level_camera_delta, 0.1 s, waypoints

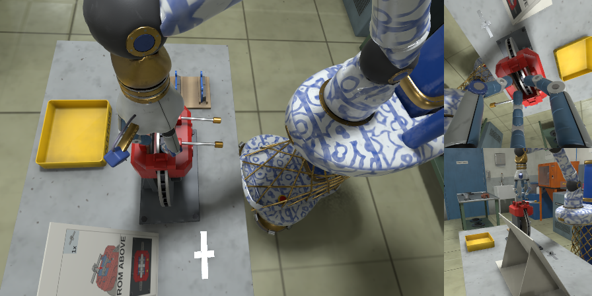R -65 431 206, 0 100 0, -64 0 77, 24, tips 0 -20 147, 18 10 147, -18 10 147. Base. Camera 754, 10 91 40, 99 -11 0

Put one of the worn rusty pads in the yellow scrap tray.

R481500520500507500501t500499500i500500500m500500500 B500500500
